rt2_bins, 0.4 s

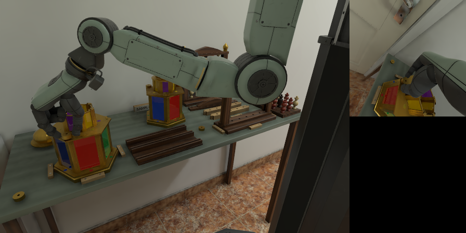R 551 44 155, 7 -19 -98, 93 37 0, 13, tips 19 33 149, 21 77 150, 8 52 85, -13 50 75. Base. Camera 200 469 423, 14 -89 -43, -99 -15 -1

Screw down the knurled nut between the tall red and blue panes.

0 128 128 128 128 128 128 247 113 136 128 142 121 128 128 128 128 128 128 128 128 128 128
